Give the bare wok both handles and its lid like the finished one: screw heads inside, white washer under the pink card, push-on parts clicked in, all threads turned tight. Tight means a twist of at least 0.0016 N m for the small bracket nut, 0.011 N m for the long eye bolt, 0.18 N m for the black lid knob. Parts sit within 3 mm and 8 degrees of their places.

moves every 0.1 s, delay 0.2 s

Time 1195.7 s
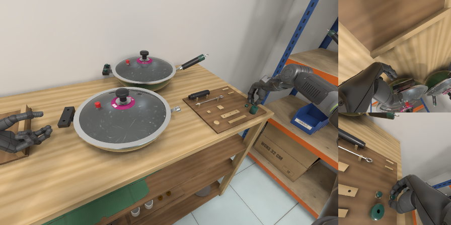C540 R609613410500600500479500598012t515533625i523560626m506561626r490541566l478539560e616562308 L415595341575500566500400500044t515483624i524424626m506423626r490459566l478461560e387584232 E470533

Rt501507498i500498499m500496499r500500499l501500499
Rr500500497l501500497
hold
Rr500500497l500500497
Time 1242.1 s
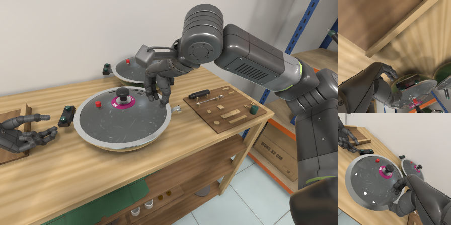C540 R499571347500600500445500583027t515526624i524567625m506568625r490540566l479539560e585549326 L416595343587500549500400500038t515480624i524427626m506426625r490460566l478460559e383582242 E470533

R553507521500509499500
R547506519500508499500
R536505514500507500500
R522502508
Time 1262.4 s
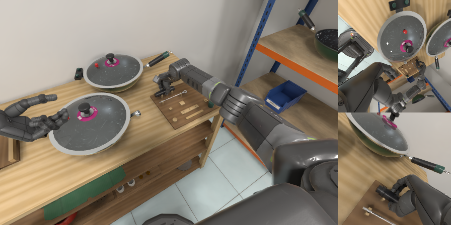C551 R495648407500600500450500586023t515527624i523565625m505565625r491540559l479539554e551586322 L426579318581500558500400500044t515482624i524424625m507424625r490460566l478461560e368576217 E478550

R501492499r499501499l500501499
R501484499
R501476499
R501467497t502527490i499487496r500501499l500501499
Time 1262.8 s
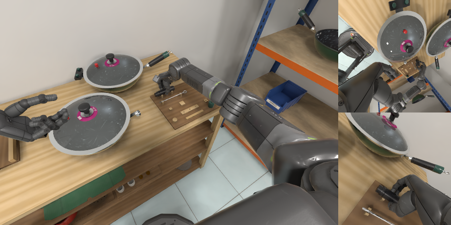C551 R495646407500600500450500586023t515527624i523565625m506565625r490541557l479540552e551586322 L426579318581500558500400500044t515482624i524424625m507424625r490460566l478461560e368576217 E478550

R500462493499500499500
R498462481498500495500
R495466468497501492500e514487503
R494471459497503490500
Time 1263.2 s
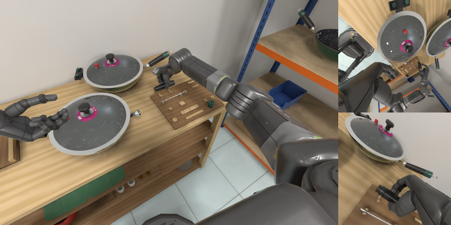C551 R495634406500600500450501587023t516527624i524565625m506564625r490542556l478542551e556583324 L426579318581500558500400500044t515482624i524424625m507424625r490460566l478461560e368576218 E478550

R494473456498504488500
R493479454501507485500
R493482454504509484500
R493486455507510485500
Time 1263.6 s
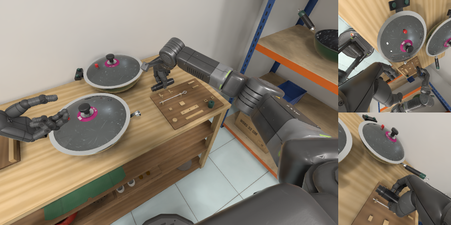C551 R492622390514599496454510588023t516527624i524565625m506564625r490542556l478542551e561579324 L426579318581500558500400500044t515482624i524424625m507424625r490460566l478461560e367577217 E478550

R493490457509511486500
R494495461510510488500
R494499466510509489500
R493507473508507492500e479503500
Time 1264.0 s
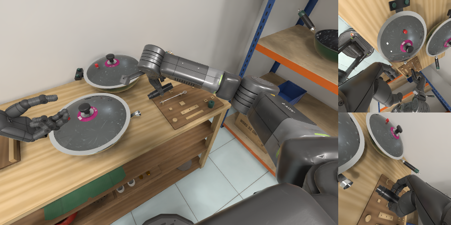C551 R490616373534594502469509595023t516527624i524565625m506564625r490542556l478542551e557578325 L426579318581500558500400500044t515482624i524424625m507424625r490460566l478461560e368577218 E478550

R490513481506505495500e480506498
R491514489503503497500
R493513495
R496509498
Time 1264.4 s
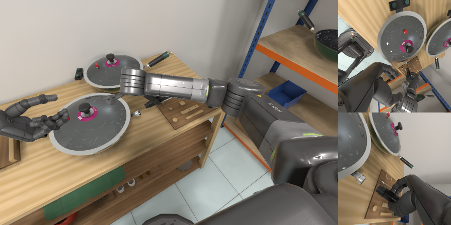C551 R486619361546588509480500598023t516527624i524565625m506564625r490542556l478542551e547581325 L426579318581500558500400500044t515482624i524424625m507424625r490460566l478461560e368577218 E478550

R497506499
R499502499t501527490m500487495r500501499
hold
hold
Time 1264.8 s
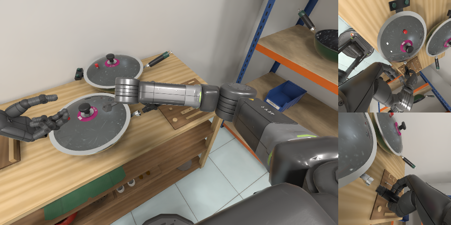C551 R484623360547588509481500598023t516527624i524565625m506564625r490542556l478542551e546583324 L426579318581500558500400500044t515482624i524424625m507424625r490460566l478461560e368577218 E478550

hold
hold
hold
hold
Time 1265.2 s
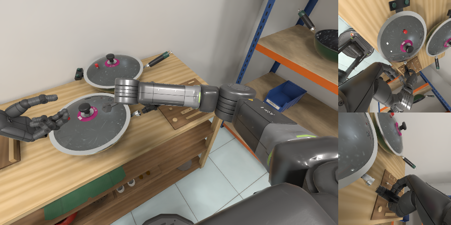C551 R484623360546588509481500598023t515527624i524565625m507565626r490543556l478542551e546583324 L426579318581500558500400500044t515482624i524424625m507424625r490460566l478461560e368577218 E478550

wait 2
R500500500
R499501500
R497502500501501500500
R496503501
R495503501
R495503500
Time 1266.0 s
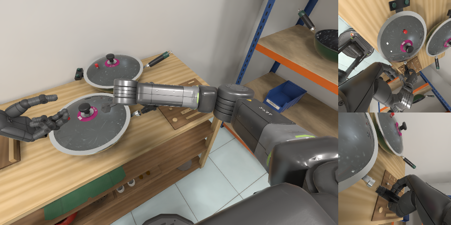C551 R483624361547588509482499598023t515527624i524565625m507565626r490543556l478542551e544583324 L426579318581500558500400500044t515482624i524424625m507424625r490460566l478461560e368577218 E478550

R495503499t503527490m498486494
R495503498
R495502498
R497501498
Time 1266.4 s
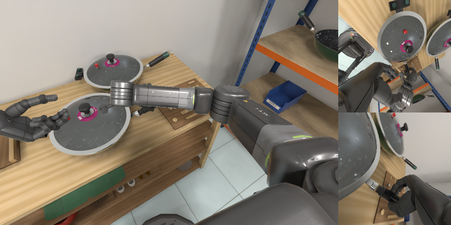C551 R480626361547588509482499598023t515527624i524565625m506565626r490543556l478542551e542584323 L426579318581500558500400500044t515482624i524424625m507424625r490460566l478461560e368577218 E478550

hold
R499500498500500501500
hold
R499499499500500500500
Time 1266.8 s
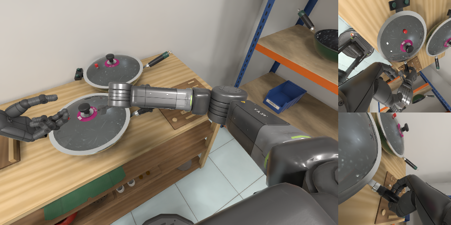C551 R479626361546588509483499598023t515527624i524565625m506565626r490543556l478542551e540584323 L426579318581500558500400500044t515482624i524424625m507424625r490460566l478461560e367577218 E478550

hold
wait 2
R501498499
R503497499
hold
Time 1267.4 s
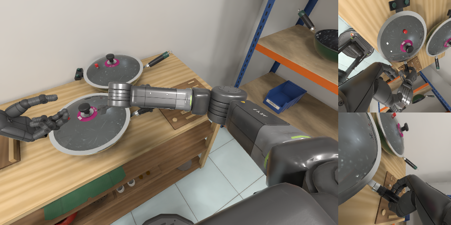C551 R479626361547588509483499599023t514527624i524565625m506565626r490543556l478542551e540584323 L426579318581500558500400500044t515482624i524424625m507424625r490460566l478461560e368577218 E478550

hold
hold
hold
hold
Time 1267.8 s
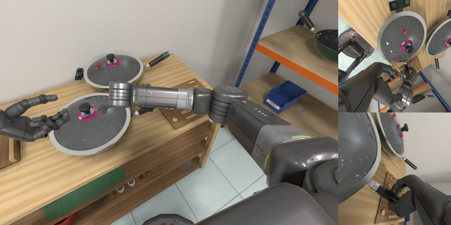C551 R480626361547588509482499598023t515527624i524565625m506565625r490543556l478542551e541584323 L426579318581500558500400500044t515482624i524424625m507424625r490460566l478461560e368577218 E478550

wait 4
R501499499
R501499498
R500500498
hold
R499500499
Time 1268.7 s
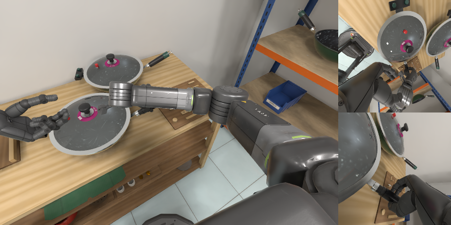C551 R480626361547588509482499598023t515527624i524565625m506565625r490543556l478542551e541584323 L426579318581500558500400500044t515482624i524424625m507424625r490460566l478461560e368577218 E478550

hold
hold
R501499500
hold
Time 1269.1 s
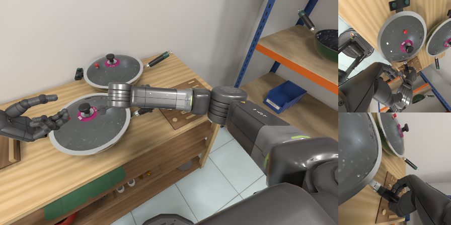C551 R479626360547588509482499598023t515527624i524565625m506565625r490543556l478542551e540584323 L426579318581500558500400500044t515482624i524424625m507424625r490460566l478461560e368577218 E478550

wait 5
R500500499t502522493i498490497m500490496
R498501498t502517495i498492498m500492497
R497501498t502514496i499494498m500493498
R497501498t501512498i499495499m500494499
Rt500510498i500495499m500495499
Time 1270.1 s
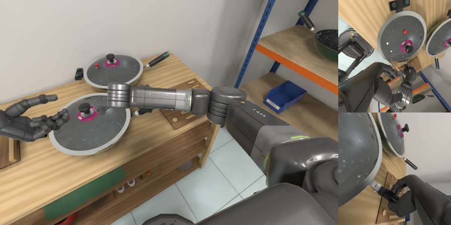C551 R479627360547588509482499598024t515527624i523565625m506565626r490543556l478542551e539585323 L426579318581500558500400500044t515482624i524424625m507424625r490460566l478461560e368577218 E478550

Rt500509498i500496499
Rt501508498m500496498
Ri499497499r500500501
Rt501507498l500500501
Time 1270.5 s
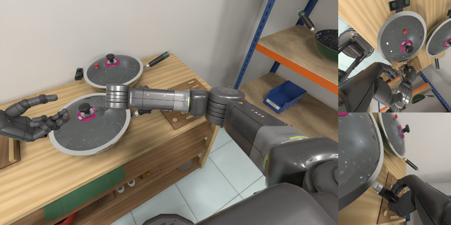C551 R478627360547588509482499598025t515526624i524566625m506566626r490543556l478542551e538585322 L426579318581500558500400500044t515482624i524424625m507424625r490460566l478461560e368577218 E478550

Rm500496499
Rr500500501
Rt501506499l501499501
Ri500497500
hold
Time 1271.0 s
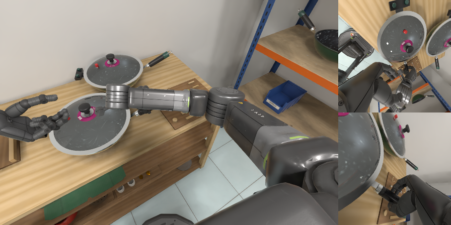C551 R478627360547588509482499598025t515526624i523566625m506566626r490543557l478542552e538585322 L426579318581500558500400500044t515482624i524424625m507424625r490460566l478461560e368577218 E478550

Rm500497499r499499501l500500501
R501500500
R502501500r500500501
R503502500i500498499
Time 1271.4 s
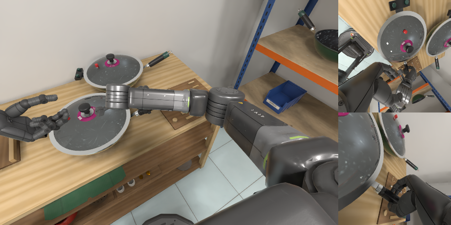C551 R478627360547588509482499598026t515525624i523566626m506566626r490542558l479541553e538585322 L426579318581500558500400500044t515482624i524424625m507424625r490460566l478461560e368577218 E478550

R503502500
hold
hold
hold
